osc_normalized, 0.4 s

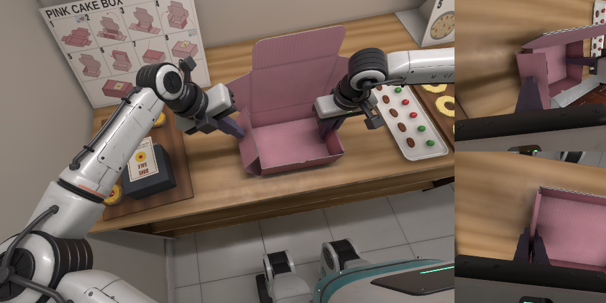R 478 -49 20, 0 -2 -100, 0 100 -2, 7. L 485 209 114, 0 -50 -87, -1 -87 50, 0. Base. Camera 209 248 627, 41 0 -91, -17 -98 -8

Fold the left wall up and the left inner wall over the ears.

[0.000, 0.000, 0.000, 0.000, 0.000, 0.000, 0.89, 0.002, -0.073, 0.030, 0.000, 0.000, 0.000, 1.00, 0.000, 0.000, 0.000]
